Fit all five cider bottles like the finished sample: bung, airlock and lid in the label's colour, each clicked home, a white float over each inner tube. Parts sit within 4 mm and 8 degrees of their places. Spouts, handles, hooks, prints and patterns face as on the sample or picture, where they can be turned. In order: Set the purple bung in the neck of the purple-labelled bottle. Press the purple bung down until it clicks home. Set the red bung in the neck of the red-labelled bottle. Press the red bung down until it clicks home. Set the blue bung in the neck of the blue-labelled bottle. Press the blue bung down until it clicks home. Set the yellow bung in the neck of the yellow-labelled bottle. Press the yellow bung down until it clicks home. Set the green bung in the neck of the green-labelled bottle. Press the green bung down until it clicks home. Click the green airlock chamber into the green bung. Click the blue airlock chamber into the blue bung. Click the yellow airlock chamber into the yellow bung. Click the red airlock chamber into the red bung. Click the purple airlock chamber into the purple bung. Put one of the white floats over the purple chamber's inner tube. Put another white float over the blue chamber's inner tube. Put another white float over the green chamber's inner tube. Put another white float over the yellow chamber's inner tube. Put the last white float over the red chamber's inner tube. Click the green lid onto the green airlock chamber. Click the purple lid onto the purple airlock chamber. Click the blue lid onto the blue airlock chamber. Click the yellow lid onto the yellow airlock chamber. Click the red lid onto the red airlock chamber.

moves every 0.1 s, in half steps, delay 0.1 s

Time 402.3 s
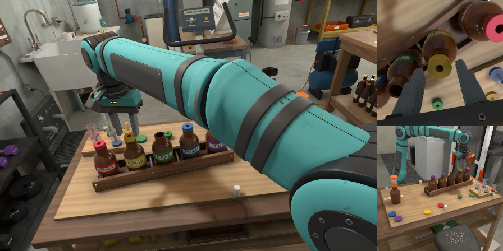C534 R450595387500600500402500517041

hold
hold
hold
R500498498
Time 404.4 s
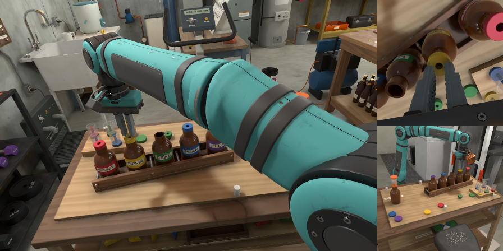C534 R450595387500600500401500517014

R545508588500492500535
R554534608500488500500
R558550615500486500500
R558560617502486500500
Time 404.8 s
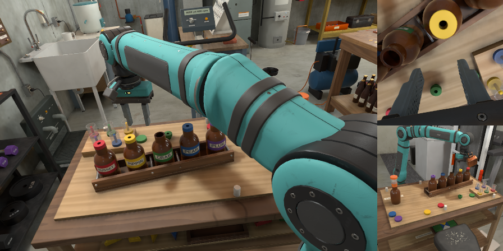C534 R457596401500600500401500512049

R557568614502484500500
R555576610502486500500
R552582602502486500500
R543586584500488500500
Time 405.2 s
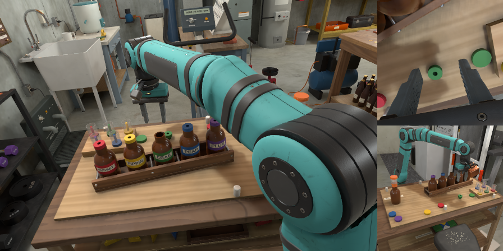C534 R465607420500600500400500504049

R533582562502490500500
R520568538
R513550518502496498500
R507530507
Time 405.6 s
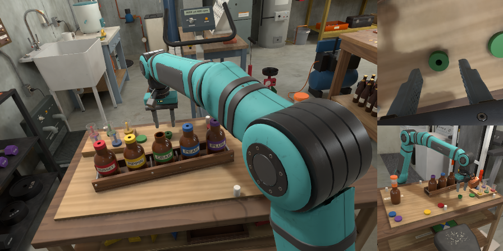C534 R470620430499600500400499499049

hold
hold
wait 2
R500508498
R500520498
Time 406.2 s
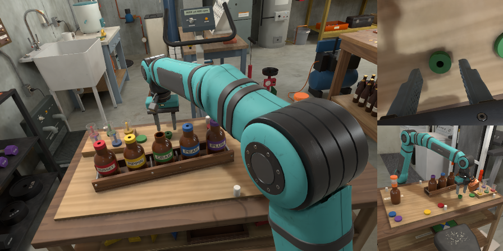C534 R471624431500600500400500498049

R500532498
R502534498
R503528496
R502518498
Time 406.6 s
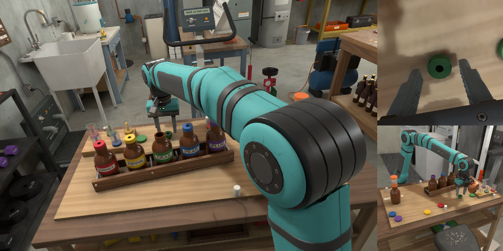C534 R470628431500600500400500498049

hold
hold
hold
R502498498500500502460
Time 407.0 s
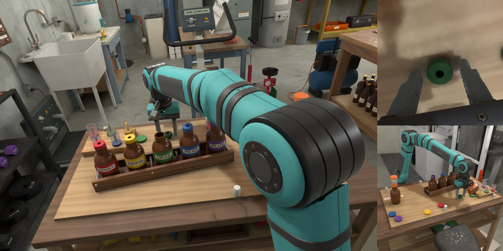C534 R471630431500600500400500498049

R500498498500500502460
R500498498500500500460
R501498496500500500490
R501490496500500500490
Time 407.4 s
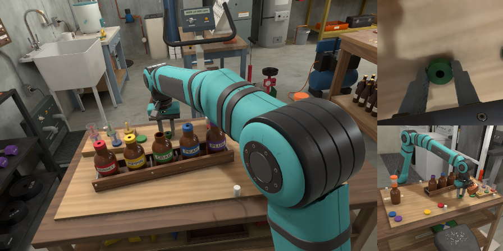C534 R471631431500600500400500498030

R503480496500500500490
R503464492500498500500
R503448482500494500500
R501430466500486500500
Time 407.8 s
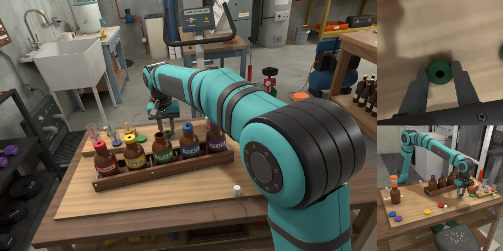C534 R471629430500600500400500498030

R501412443500478500500
R502400425500470500500
R502392411500464500500
R503388405500460500500
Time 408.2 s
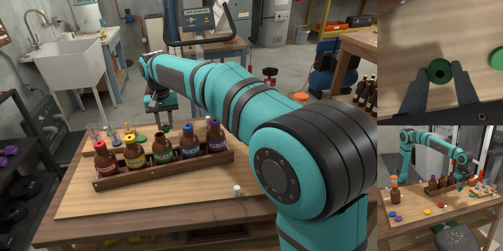C534 R471617424500600500401500488030

R502388401500460500500
R502392401500460500500
R502396401500462502500
R501408405498466502500
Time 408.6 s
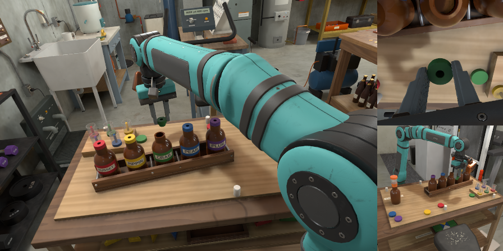C534 R471600409500600501406500467030

R502424413498472500500
R503452430498480500500
R502480448500486500500
R503500468
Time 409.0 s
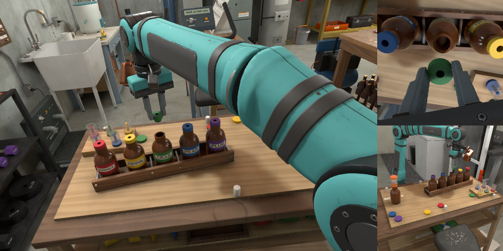C534 R471587395500600500413500451030

hold
R501504492
hold
hold
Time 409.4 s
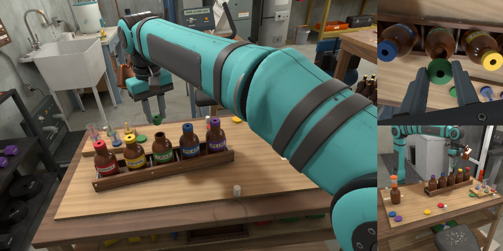C534 R471587391500600500414500448030

hold
R502510498
R502524498
R502542498
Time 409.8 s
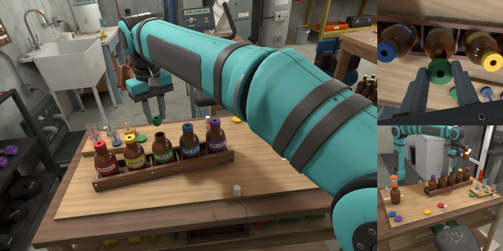C534 R471588391500600500414500448030

R500550498
R500546498500506500500
R501534496500516500500
R503520496500530500500
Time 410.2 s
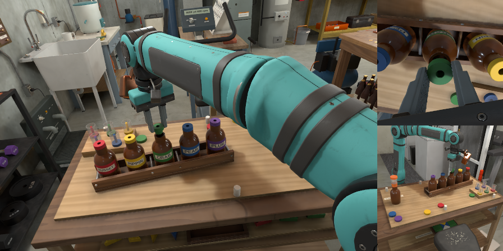C534 R471596391500600500414500450030

R503508496500542500500
R502504498500548500500
R502504498500552500500
R502504498500552500500
